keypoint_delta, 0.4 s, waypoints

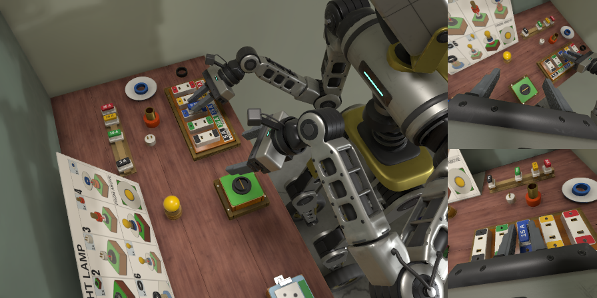R -89 890 753, -76 57 -31, -37 0 93, 24. L 36 672 437, -61 75 25, 38 0 93, 83. Base. Camera 966, 0 83 55, 100 0 0

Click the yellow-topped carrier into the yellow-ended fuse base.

R486468499 L500500500 B500500500
